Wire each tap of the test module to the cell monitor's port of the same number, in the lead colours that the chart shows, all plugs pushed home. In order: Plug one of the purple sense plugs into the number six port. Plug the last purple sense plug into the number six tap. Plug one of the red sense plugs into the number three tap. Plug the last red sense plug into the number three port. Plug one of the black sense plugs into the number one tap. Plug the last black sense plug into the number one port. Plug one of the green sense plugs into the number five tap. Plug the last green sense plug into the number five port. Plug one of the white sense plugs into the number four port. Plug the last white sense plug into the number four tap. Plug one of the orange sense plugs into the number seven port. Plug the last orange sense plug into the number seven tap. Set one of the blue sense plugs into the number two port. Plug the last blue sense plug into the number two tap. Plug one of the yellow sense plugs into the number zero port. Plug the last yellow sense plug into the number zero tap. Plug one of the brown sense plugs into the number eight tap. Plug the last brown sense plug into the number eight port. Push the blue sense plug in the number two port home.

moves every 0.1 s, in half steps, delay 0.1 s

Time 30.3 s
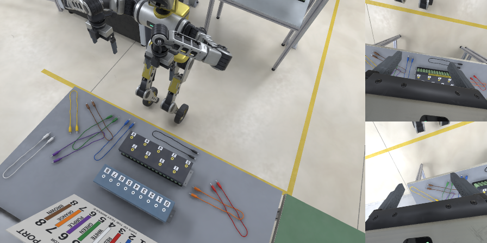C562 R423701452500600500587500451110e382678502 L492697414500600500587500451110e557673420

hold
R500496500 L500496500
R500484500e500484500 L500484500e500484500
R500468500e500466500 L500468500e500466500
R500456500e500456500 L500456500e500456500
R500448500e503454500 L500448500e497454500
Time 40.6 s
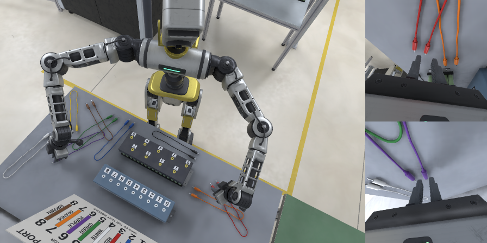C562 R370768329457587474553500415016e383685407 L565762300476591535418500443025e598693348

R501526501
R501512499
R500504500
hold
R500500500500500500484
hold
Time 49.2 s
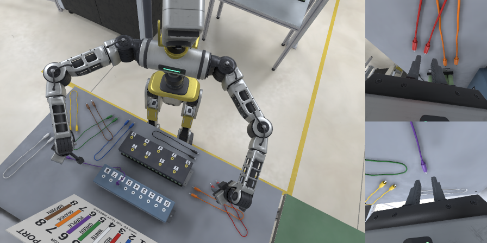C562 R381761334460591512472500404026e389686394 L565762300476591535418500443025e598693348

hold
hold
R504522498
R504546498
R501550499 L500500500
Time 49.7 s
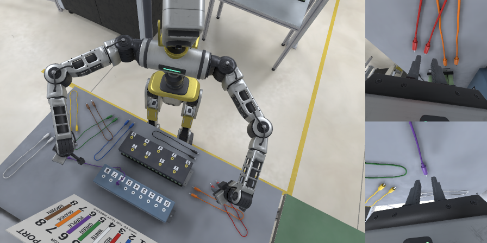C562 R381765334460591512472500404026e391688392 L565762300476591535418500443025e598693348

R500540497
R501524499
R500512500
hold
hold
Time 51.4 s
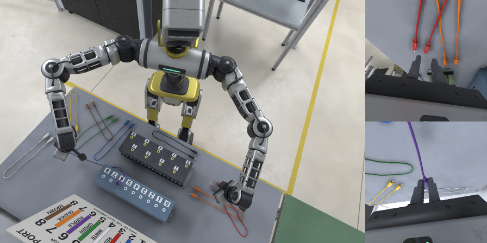C562 R388749337465593507467495406011e386682400 L565762300476591535418500443025e598693348

R564404531470528486500e479468553
R571406529469534483500
R575410525468540482500
R576414517466542480500
R577414510465546479500
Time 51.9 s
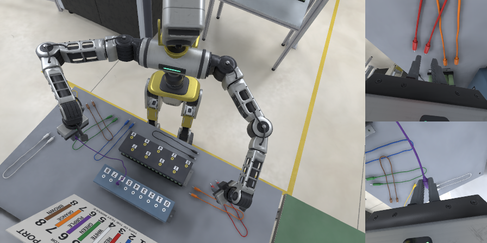C562 R407723344478597486437475427011e381675412 L565762300476591535418500443025e598693348

R578414506465550479500
R579416499465552479500
R577420492465552479500e512468475
R577424486465554479500
R579428485463556478500
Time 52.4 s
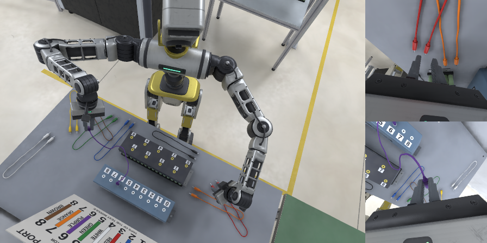C562 R429700343483591463407473476011e384668407 L565762300476591535418500443025e598693348

R580432480462558479500
R581440479459556482500
R586452483454554482500e558440433
R590466490450550484500e574416443
R592494502447542490500e596404444
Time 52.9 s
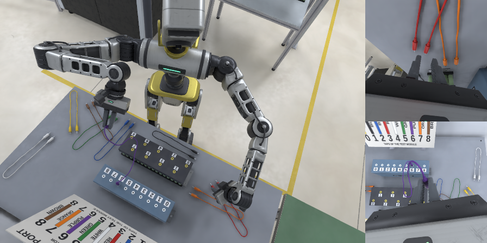C562 R452686338472574439406493534011e398651390 L565762300476591535418500443025e598693348

R591524512447532496500e623408441
R580556521453518501500e643420446
R565582527463506505500e660446448
R548600525478498510500e665474452
R535610521492496512500e650516450
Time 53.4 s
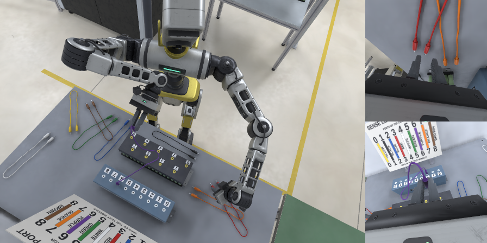C562 R472703344460544420412506547011e439634375 L565762300476591535418500443025e598693348

R526618516499496510500e622562443
R520620510500496508500e589596440
R513614506e563604452
R507602504501498501500e535602464
R504578504e506590473
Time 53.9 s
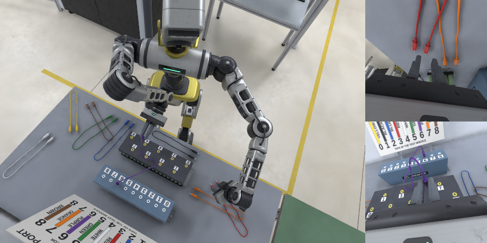C562 R477731346459541418411500545011e461652363 L565762300476591535418500443025e598693348

R500556503e496568483
R500530500e494538492
hold
hold
hold
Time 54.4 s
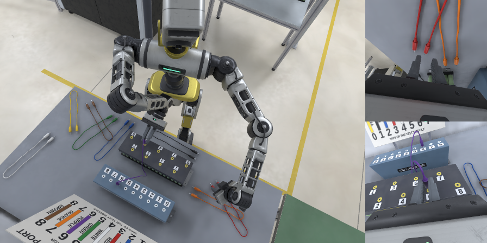C562 R477742346460541418410500544011e461668358 L565762300476591535418500443025e598693348

hold
hold
R500500500496500502500
R500502503492500503500e506524497
R500504503494500503500e496530496
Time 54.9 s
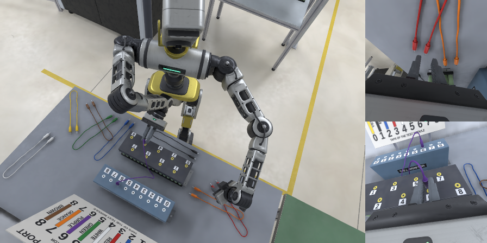C562 R477742347459538417410500544011e462670358 L565762300476591535418500443025e598693348

R500506500e490522496
R499508499
R500508500
R500510500
R500512500
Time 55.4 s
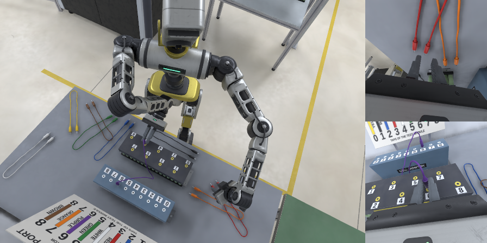C562 R477744347459537417410500544011e461674358 L565762300476591535418500443025e598693348

R500508500
R500506500
hold
hold
hold
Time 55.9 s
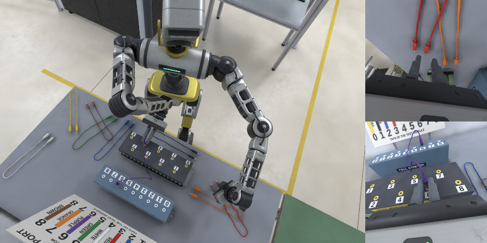C562 R477745347459537417410500544011e461674357 L565762300476591535418500443025e598693348

R500508500
R500516500
R500520500
R500520500e493522499
R500516500e486520498
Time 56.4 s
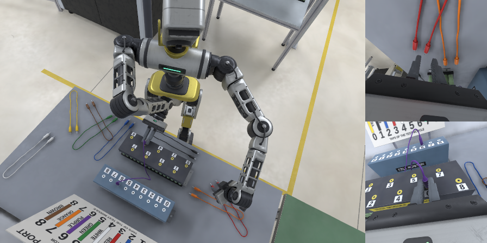C562 R477747347459536416410500544011e462676357 L565762300476591535418500443025e598693348

R500516500
hold
hold
hold
R500506500
R500500500
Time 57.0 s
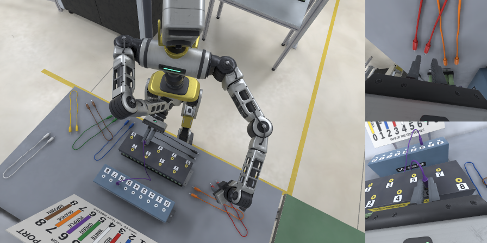C562 R477747347459536416410500544011e461678357 L565762300476591535418500443025e598693348

R500498500
hold
hold
hold
L503522500506502503500
L503544500510502507500
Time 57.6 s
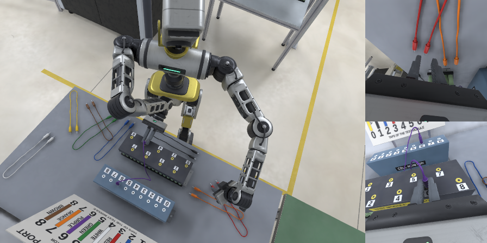C562 R477747347459538417410500544011e460677357 L565762300476590535417500444025e597694347

L500548503510502507500
L500540503507502504500
L499526501
L500514500
hold
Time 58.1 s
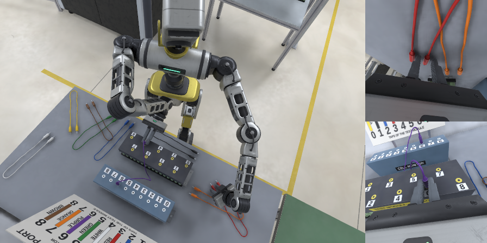C562 R477747347459538417410500544011e460677357 L565772300473587542417500445025e588701345

hold
L500502500500500500475
hold
L501502501
hold
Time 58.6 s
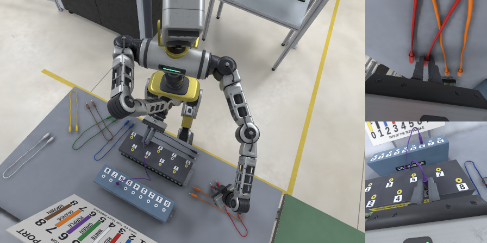C562 R477747347459538417410500544011e460677357 L565773300473587542417500445012e588701345

hold
hold
R500500500500500500514 L497474503
R503498503500500500512 L492444503499500501500e539464508
R509486519503500500500e521482503 L475424507489506509500e559454515
R516476536506502500500e540468507 L460418515480514517500e572458530
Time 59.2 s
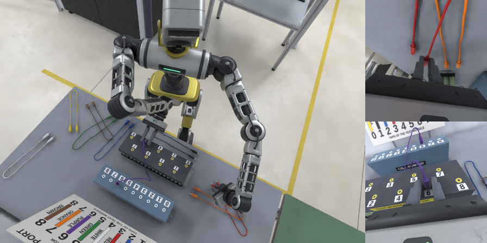C562 R478746348459538417410500544023e462676357 L563762301471587539416496447012e596694347

R521460546524506500500e510450507 L447420517466522526500e574464540
R518442549547510499500e462428506 L433428520455530532500e567474545
R509436543565514494500e430398515 L422438524448534531500e559484542
R502440537575516489500e412382531 L419446524443536530500e547490540
R482454538577518483500e387418535 L419454524439536526500e539494535
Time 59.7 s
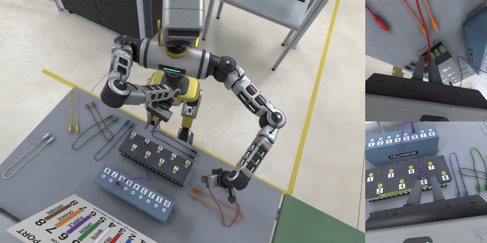C562 R482731360454572448415481549023e452653362 L544744307455589510411457483012e613688358

R457472545576522482500 L416460524435534522500e530498530
R432496549571522478500 L415464523434534516500e521500522
R415516550564522474500 L418470525433534512500e511502512
R408530548551520473500 L419476527431530508500
R409538547537518471500 L421480528431526502500
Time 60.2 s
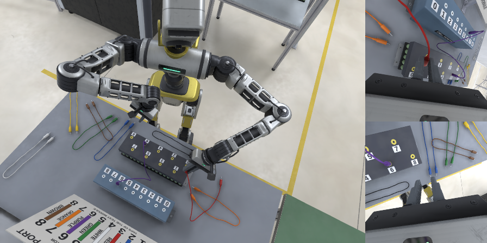C562 R465730372467594505418469549023e419655370 L524735313442578476420452536012e618687362

R413542543527516468500e370548614 L423486525433524496500
R418542537521514465500e389546632 L428494523436520493500e469550480
R424544534518516462500e409556642 L432502522440518494500e463582488
R425552535519518458500e431560648 L437518519447512493500e454590491
R427560533519516455500 L447532517459506492500e452578494
